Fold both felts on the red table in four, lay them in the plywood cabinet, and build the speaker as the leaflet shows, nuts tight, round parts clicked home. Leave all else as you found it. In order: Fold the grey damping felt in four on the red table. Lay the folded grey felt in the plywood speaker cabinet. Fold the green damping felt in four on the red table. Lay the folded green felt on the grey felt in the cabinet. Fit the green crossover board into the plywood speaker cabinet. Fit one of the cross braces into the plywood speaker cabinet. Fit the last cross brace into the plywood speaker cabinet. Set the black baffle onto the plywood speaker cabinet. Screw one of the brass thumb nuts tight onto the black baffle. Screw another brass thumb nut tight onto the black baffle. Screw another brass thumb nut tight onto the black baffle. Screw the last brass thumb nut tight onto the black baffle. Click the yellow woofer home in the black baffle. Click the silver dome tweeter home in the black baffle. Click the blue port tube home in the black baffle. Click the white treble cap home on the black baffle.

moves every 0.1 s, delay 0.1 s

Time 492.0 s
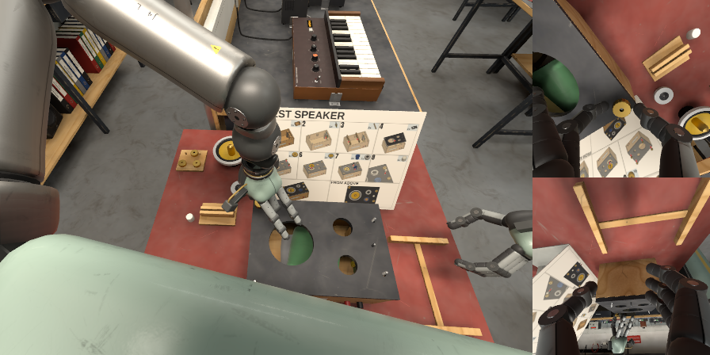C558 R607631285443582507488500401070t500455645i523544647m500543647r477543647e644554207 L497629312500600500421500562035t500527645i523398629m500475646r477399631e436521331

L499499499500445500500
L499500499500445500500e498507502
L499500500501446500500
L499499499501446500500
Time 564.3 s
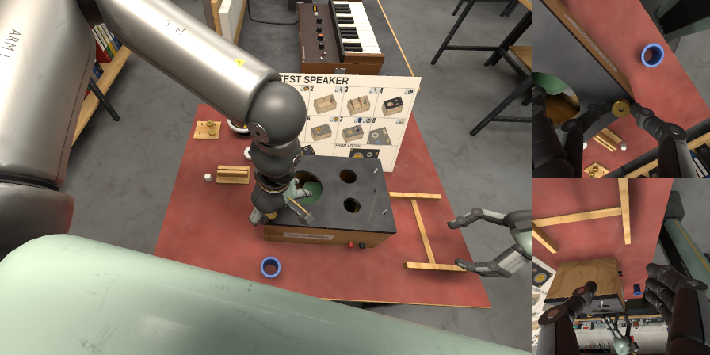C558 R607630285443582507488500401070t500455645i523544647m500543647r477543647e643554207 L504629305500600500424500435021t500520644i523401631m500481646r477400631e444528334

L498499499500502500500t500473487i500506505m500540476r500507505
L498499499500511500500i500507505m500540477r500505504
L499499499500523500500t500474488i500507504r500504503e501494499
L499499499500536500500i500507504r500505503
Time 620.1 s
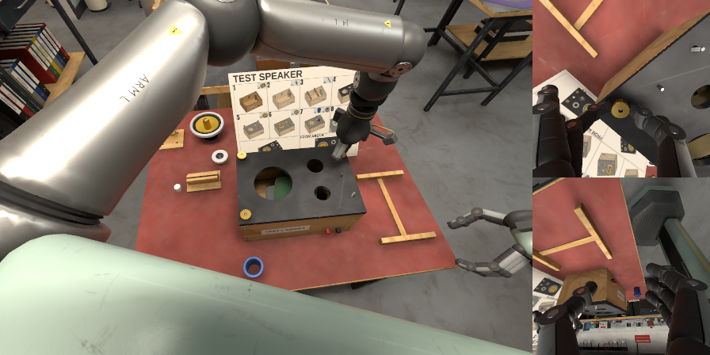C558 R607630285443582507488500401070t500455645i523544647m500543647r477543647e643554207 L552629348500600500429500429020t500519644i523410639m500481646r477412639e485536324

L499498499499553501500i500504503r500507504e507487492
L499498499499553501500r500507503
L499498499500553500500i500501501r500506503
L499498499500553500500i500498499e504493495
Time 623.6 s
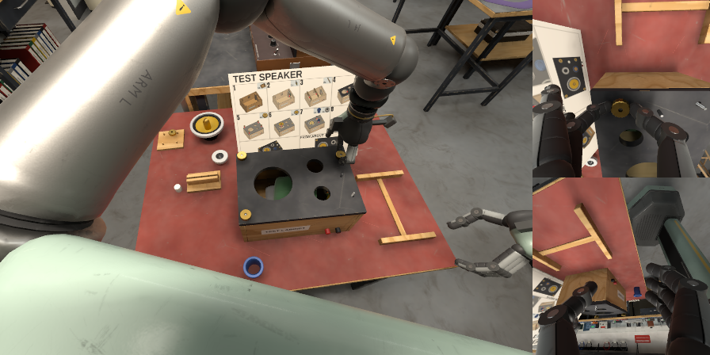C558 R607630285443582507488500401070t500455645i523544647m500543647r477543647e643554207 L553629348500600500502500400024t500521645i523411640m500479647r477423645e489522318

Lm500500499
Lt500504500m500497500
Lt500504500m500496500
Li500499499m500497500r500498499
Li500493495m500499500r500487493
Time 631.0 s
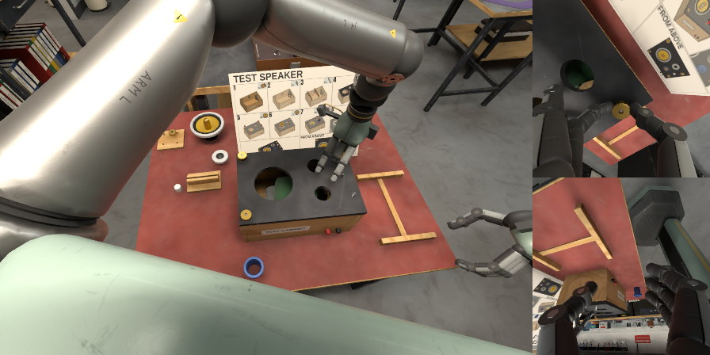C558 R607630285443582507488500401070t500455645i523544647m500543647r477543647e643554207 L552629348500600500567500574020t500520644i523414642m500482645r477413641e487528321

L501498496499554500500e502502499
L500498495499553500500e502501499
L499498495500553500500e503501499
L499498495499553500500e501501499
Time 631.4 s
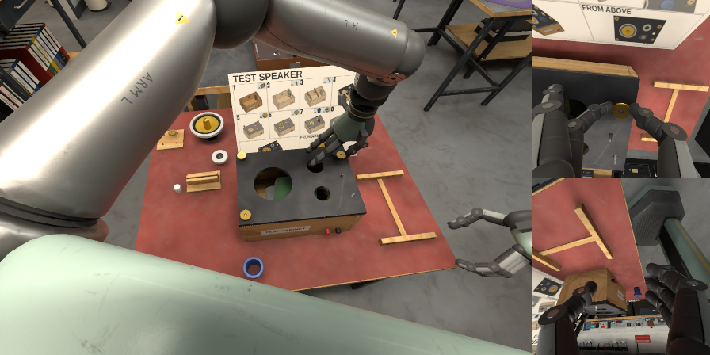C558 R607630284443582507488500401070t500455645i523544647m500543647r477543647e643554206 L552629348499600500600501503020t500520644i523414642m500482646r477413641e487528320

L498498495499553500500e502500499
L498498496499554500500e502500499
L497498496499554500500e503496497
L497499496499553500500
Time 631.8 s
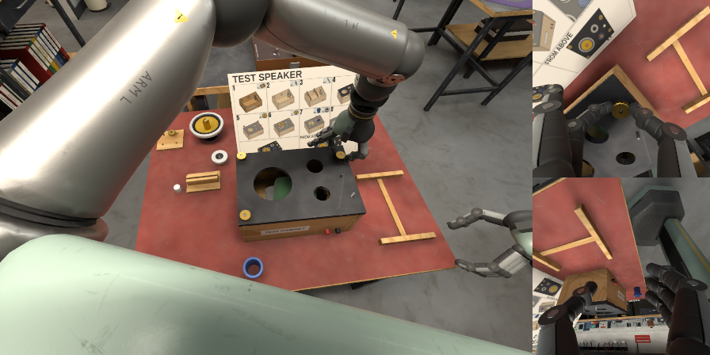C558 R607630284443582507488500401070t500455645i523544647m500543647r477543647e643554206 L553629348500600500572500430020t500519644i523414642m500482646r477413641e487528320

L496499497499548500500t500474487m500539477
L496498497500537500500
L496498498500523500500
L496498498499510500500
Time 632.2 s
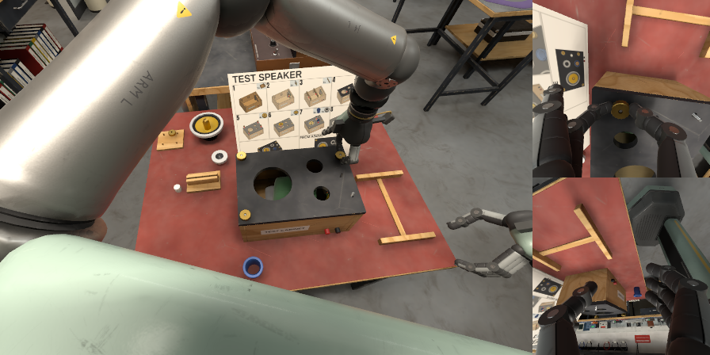C558 R607631285443582507488500401070t500455645i523544647m500543647r477543647e643554207 L553630348500600501511501401020t500519644i523414642m500481646r477413641e488523318

hold
L496498499500500500500
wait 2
Lt500486495m500522491
L496499498t500501500m500501500r500499500
Lm500499500
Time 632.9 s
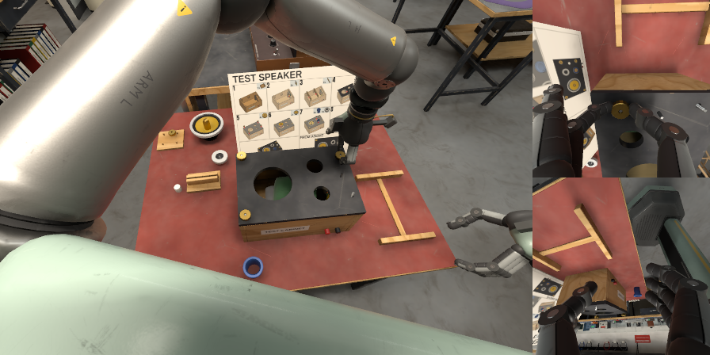C558 R607631285443582507488500401070t500455645i523544647m500543647r477543647e643554207 L553630348500600500502500400020t500519644i523414642m500481646r477413641e488523318

hold
Lt500501500
Lm500501500r500501501
Lt500504499m500498499r500500501
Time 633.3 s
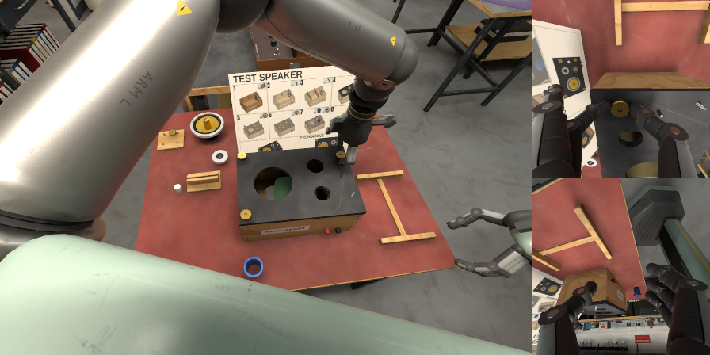C558 R607630285443582507488500401070t500455645i523544647m500543647r477543647e643554207 L553629348500600500502500400026t500521644i523414642m500478647r477413641e489523318

hold
Lt500503500
Lt500501500i500498499m500499500r500498499
Lt500501501i500491494r500491493
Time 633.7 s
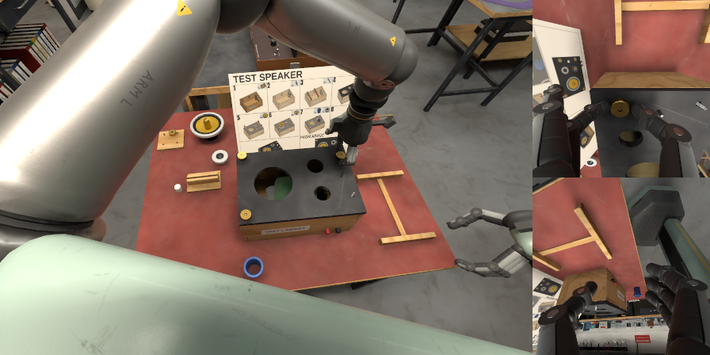C558 R607630285443582507488500401070t500455645i523544647m500543647r477543647e643554207 L553630348500600500502500400030t500524644i523414642m500476646r477414642e489523318

Lt500501501i500492495m500499501r500492495
L499499499500488500500t500502501i500489491r500489491
L499499499500467500500i500491493r500491493
L498499500501453500500i500493494
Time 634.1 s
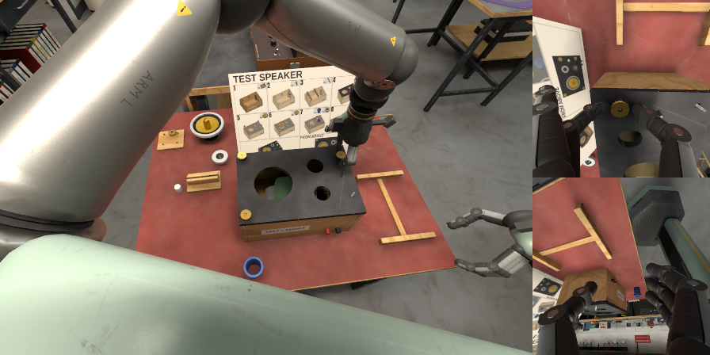C558 R607630285443582507488500401070t500455645i523544647m500543647r477543647e643554207 L553629348500600500509500400033t500526644i523406636m500475647r477405636e489523318

L498499500501448500500
L499500499500448500500r500499499
L499499499500448499500i500499499r500499499
L499499499501448500500
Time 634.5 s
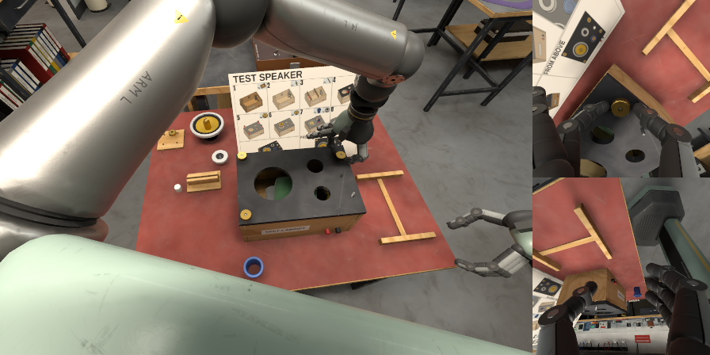C558 R607630285443582507488500401070t500455645i523544647m500543647r477543647e643554207 L553629348500600500575500434033t500526645i523399630m500475647r477399631e487529321

L499499499501448500500i500499499
L499499498501449500500
L498499499500448500500e501509501
L498500499500447499500e502505500
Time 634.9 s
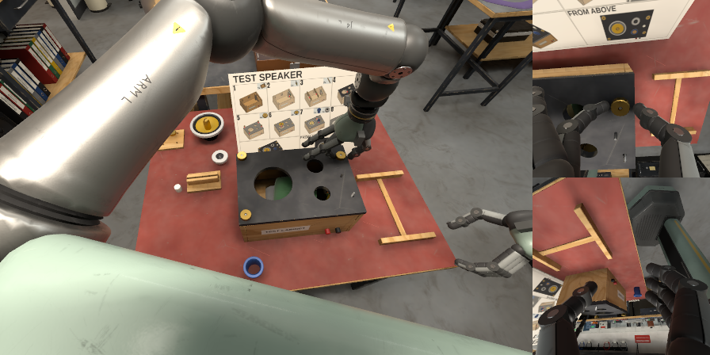C558 R607630285443582507488500401070t500455645i523544647m500543647r477543647e643554207 L553629348500600500600500506034t500526645i523398629m500475647r477398630e486535324

L499499499501448500500e502503499
L499499499501448500500e504502498
L499499499500448500500e503501498
L498499499500447499500e503502499
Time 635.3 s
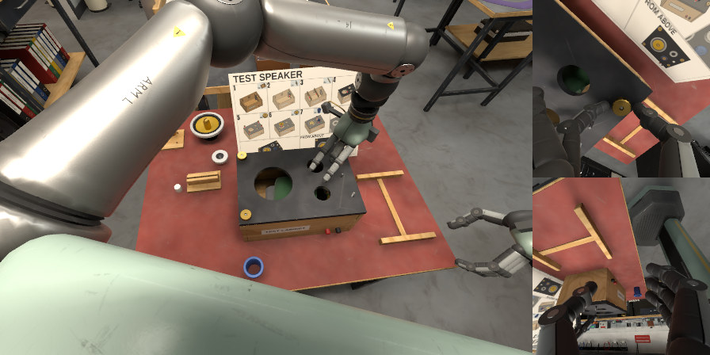C558 R607630285443582507488500401070t500455645i523544647m500543647r477543647e643554207 L553629348500600500566500575034t500526645i523398629m500475647r477398630e486536324

L498499499501447500500e502502499
L498499499501447500500e503503499
L499499499500448499500e503501499
L499500499500448499500e504500498
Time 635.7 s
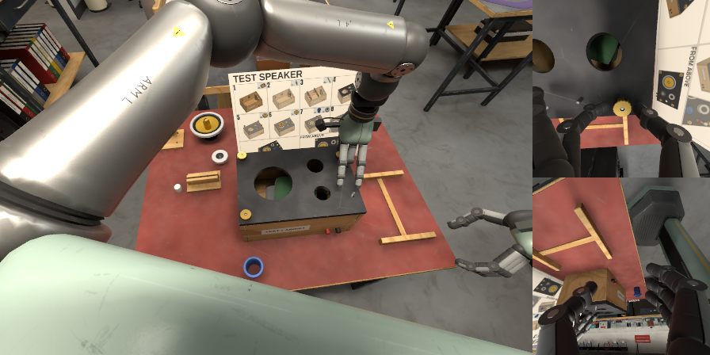C558 R607630285443582507488500401070t500455645i523544647m500543647r477543647e643554207 L553629348500600500493500600034t500526645i523398629m500475647r477398630e486536324

L498499499501448500500e504501498
L498499499501460500500e504501498
L499500499500480500500
hold
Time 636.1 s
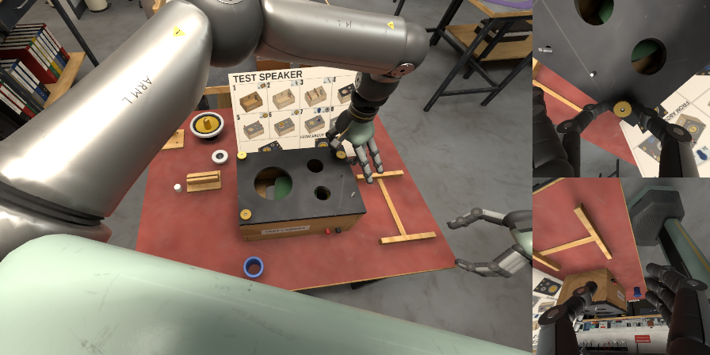C558 R607630285443582507488500401070t500455645i523544647m500543647r477543647e643554207 L553629348500600500429500570033t500526645i523398629m500475647r477398630e486536324

hold
L498499499m500499500
Lt500497500m500503500
Lt500493500m500507500
Lt500490500m500510500
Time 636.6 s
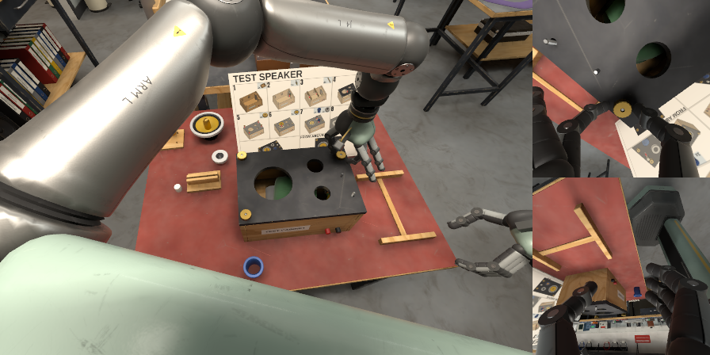C558 R607630285443582507488500401070t500455645i523544647m500543647r477543647e643554207 L553629348500600500426500567031t500525645i523398629m500477647r477398630e486536324

Lt500497499m500505498
Lt500485494i500504503m500522490r500503502
Lt500472485i500506505m500541474r500506505
L499499499t500464478i500506505m500549463r500506505
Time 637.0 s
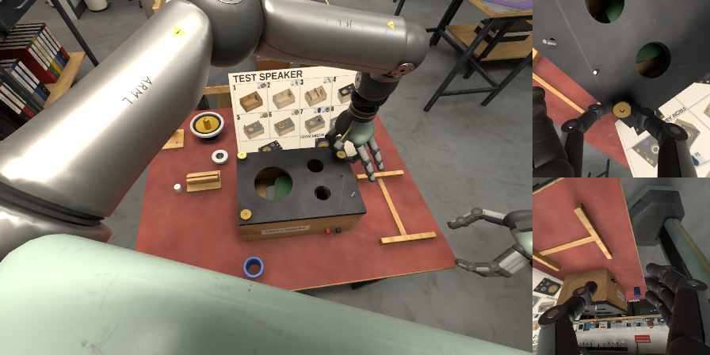C558 R607630285443582507488500401070t500455645i523544647m500543647r477543647e643554207 L553629348499600500426500567021t500521645i523400631m500482646r477400631e486536324

Li500506505r500506505
L499498499500505499500t500463478i500506505m500549462r500506505
L499498499500513499500i500507504r500507505
L499498499500524500500i500507504r500507504
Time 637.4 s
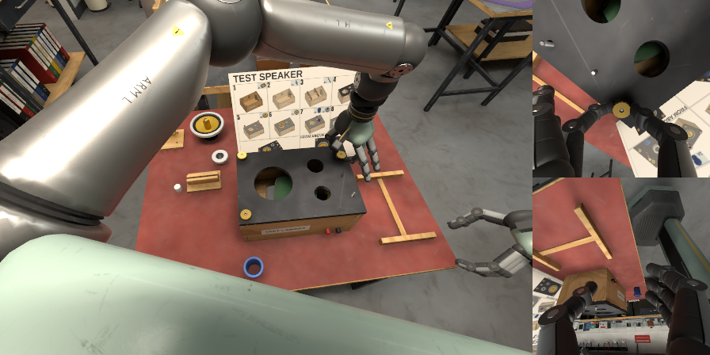C558 R607630285443582507488500401070t500455645i523544647m500543647r477543647e643554207 L552629348500600499429501571019t500520644i523407637m500483645r477407637e485536324

L499498498500534501500t500464479i500507504r500504503
L500498498500540500500i500507504r500505503
L499498498500542500500i500507504r500505503e506487493
L499498498500543500500i500507504r500502501
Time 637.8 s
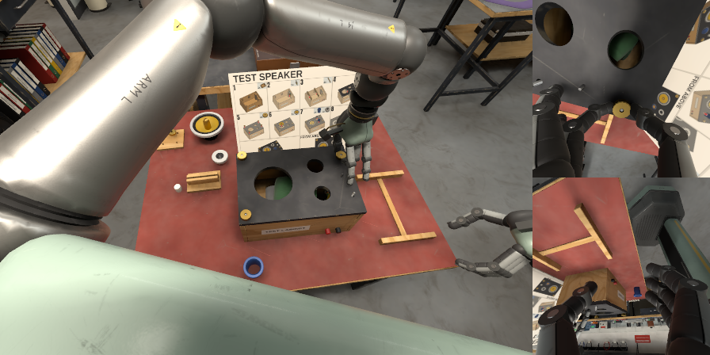C558 R607630285443582507488500401070t500455645i523544647m500543647r477543647e643554207 L552629348500600499474500597019t500520644i523416642m500483645r477414642e486533323

L500498498500543500500i500505503r500501501
L500498498500542500500e503497497
L499498498500542500500e502503500
L499498498500542500500r500497498
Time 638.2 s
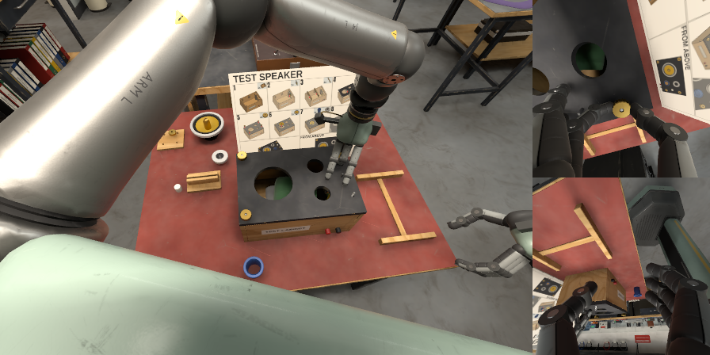C558 R607630285443582507488500401070t500455645i523544647m500543647r477543647e643554207 L552630348499600500537500593019t500520644i523421645m500483645r477415642e487528321

L500498498500542500500e503500498
L500498498499542500500e503503499
L500498498499542500500e502502499
L500498498500543500500e502501499
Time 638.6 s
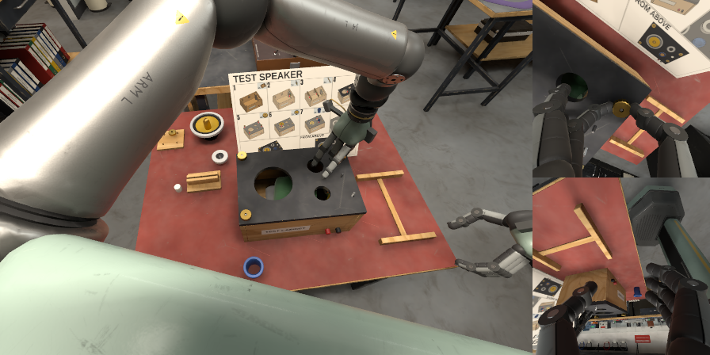C558 R607630285443582507488500401070t500455645i523544647m500543647r477543647e643554207 L552629348499600500585501553019t500520644i523422645m500483645r477414642e488528321

L500498497500542500500e501503500
L499498497499542500500e501503500
L499498497499542500500e502501499
L499498497500543500500e501502500
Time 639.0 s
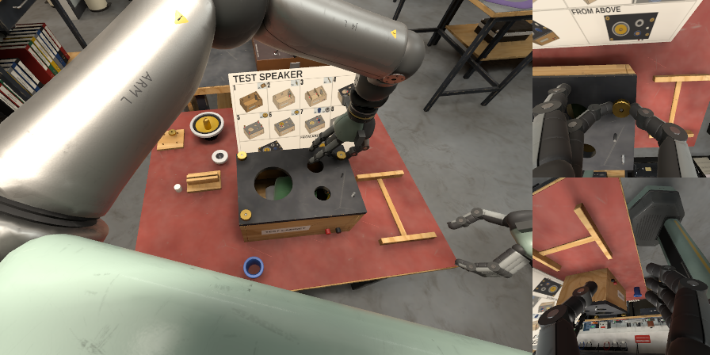C558 R607630285443582507488500401070t500455645i523544647m500543647r477543647e643554207 L552629348500600500600500492019t500520644i523422645m500483645r477414642e487528321

L499498497500543500500
L499498497499538500500e503502499
L499498497499530500500
L499498497500520500500
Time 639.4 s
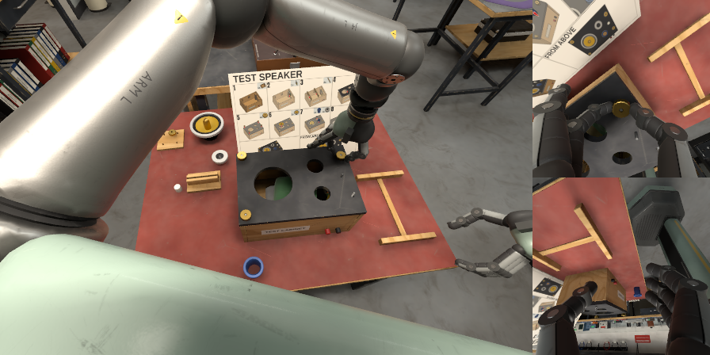C558 R607630285443582507488500401070t500455645i523544647m500543647r477543647e643554207 L552630348500600500579500439020t500520644i523422645m500482645r477414642e487528321

hold
hold
L497498496499501500500
hold
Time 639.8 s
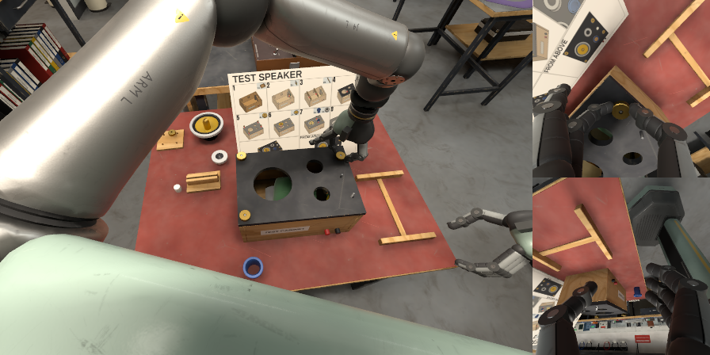C558 R607630284443582507488500401070t500455645i523544647m500543647r477543647e643554206 L553630348500600501571501430019t500519643i523422645m500483645r477414642e487527320

hold
hold
hold
hold
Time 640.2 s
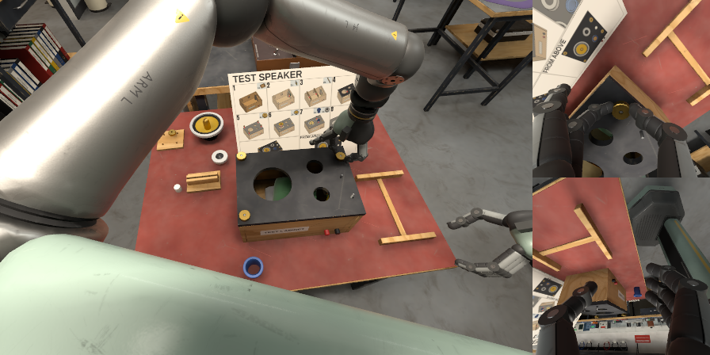C558 R607630285443582507488500401070t500455645i523544647m500543647r477543647e643554207 L553630348500600500570500429018t500519643i523422645m500483645r477414642e487527320

hold
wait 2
L498498497t500468482m500547467
L498498496t500484494m500524489r500499499
Lt500501500m500501500r500499500
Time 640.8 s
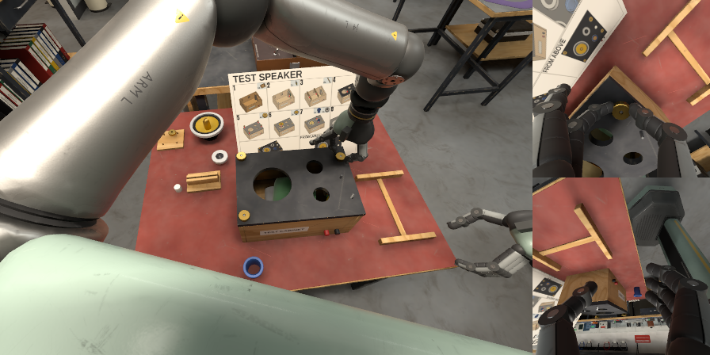C558 R607630285443582507488500401070t500455645i523544647m500543647r477543647e643554207 L553630348500600500570500429018t500519643i523422645m500483645r477414642e487527320

L498499497500496500500m500500501
L498499497500482500500t500501500m500501500r500499499
L498499498500469499500m500501499
L498500499500476499500t500502500i500498499m500500499
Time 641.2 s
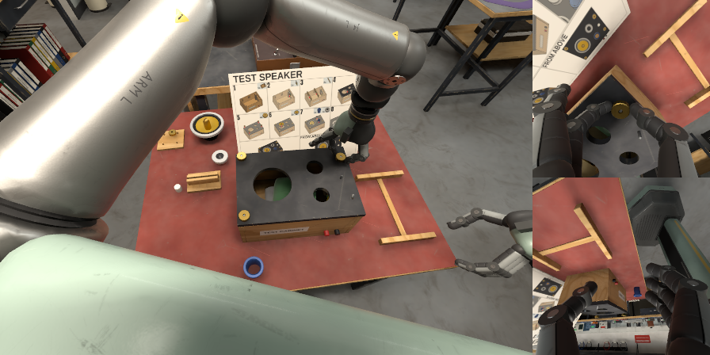C558 R607630285443582507488500401070t500455645i523544647m500543647r477543647e643554207 L553629347500600500578501437024t500521644i523422645m500479647r477414642e487528321

L498500499500491500500t500503500m500500499r500501501
Lt500503500m500499499
Lr500500501
L499499499t500500501i500477484m500500501r500485489
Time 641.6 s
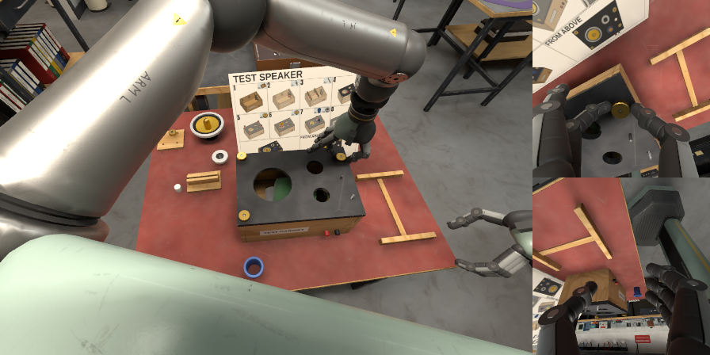C558 R607630285443582507488500401070t500455645i523544647m500543647r477543647e643554207 L553629347500600500589500455027t500523644i523420645m500478646r477414642e487530322

L499499498t500496501m500504501r500483487
L498499497t500493501m500508501
L498499497500503500500t500498499i500494495m500506498
L499500498500507500500t500483492i500502502m500529486r500500499
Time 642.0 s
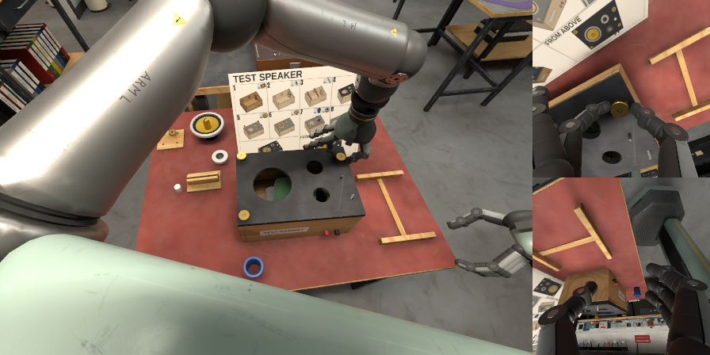C558 R607630285443582507488500401070t500455645i523544647m500543647r477543647e643554207 L553629347500600500589500455025t500521645i523400631m500479647r477400631e486530322

L499500498500511500500t500469482i500504504m500547467r500504504
L499499498500514500500t500463476i500506505m500553456r500506505
L499498499500513500500i500506505m500552458r500506505
L499498499500510500500t500463476i500506505m500554456r500506505
